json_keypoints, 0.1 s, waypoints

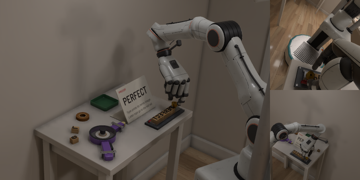R 598 -16 65, 2 1 -100, -99 -10 -2, 17, tips 19 40 176, 23 93 178, 9 64 90, -14 60 80, -31 59 73. Camera -776 1040 993, 76 -47 -46, -50 -87 6
{"arm": {"points": [596.2, -16.4, 185.2, 616.7, -13.7, 65.6, 580.1, -17.4, 64.9], "thumb": [19.0, 40.1, 176.4], "index": [22.5, 92.7, 177.8], "middle": [9.3, 63.6, 89.9], "ring": [-14.4, 60.4, 80.4], "little": [-31.2, 58.7, 72.8]}}

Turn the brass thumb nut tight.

{"arm": {"points": [563.4, 8.8, 270.7, 614.2, 10.5, 158.0, 556.2, 9.5, 147.3], "thumb": [21.0, 24.0, 176.4], "index": [21.3, 107.3, 177.8], "middle": [8.3, 62.2, 103.8], "ring": [-14.4, 57.4, 89.4], "little": [-30.1, 56.5, 79.4]}}
